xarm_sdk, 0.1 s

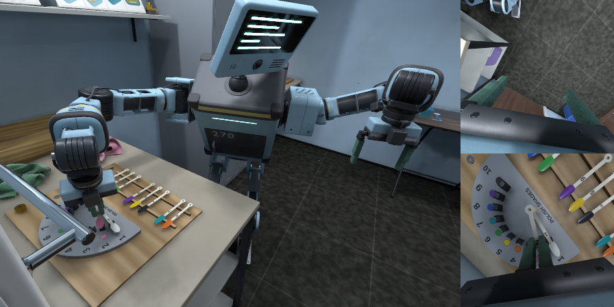R 607 -295 77, -16 -14 -98, -65 76 0, 7. L 392 436 231, 0 0 -100, 0 100 0, 110. Base. Camera 1006 107 548, -86 -12 -50, -17 98 7
right.set_servo_cartesian([607.1, -295.0, 77.5, -179.9, -12.3, -139.4])
right.set_gripper_position(52)
left.set_servo_cartesian([391.6, 435.9, 230.8, -180.0, 0.0, -180.0])
left.set_gripper_position(850)
base.move(0.0, 0.0, 0.0)

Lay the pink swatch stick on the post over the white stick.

right.set_servo_cartesian([607.2, -294.1, 74.9, -180.3, -12.0, -139.8])
right.set_gripper_position(0)
left.set_servo_cartesian([391.4, 435.9, 230.7, -180.0, 0.0, -180.0])
